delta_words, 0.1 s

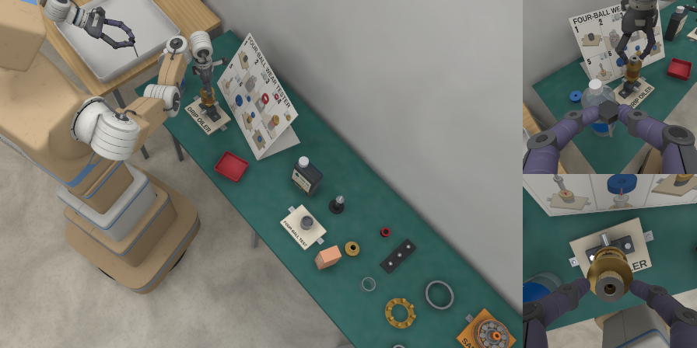R -154 1359 928, -1 100 0, 32 0 -95, 39, tips 0 -28 146, 0 28 147. L -408 1210 1014, 82 58 -3, -4 0 -100, 13, tips 0 14 146, 0 -16 146. Base. Camera 2274, 3 92 40, 100 -3 0

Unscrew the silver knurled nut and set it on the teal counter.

R left 1 cw 26t500499500i500501500 L right 0 close 13t500487494i500518492 B500500500
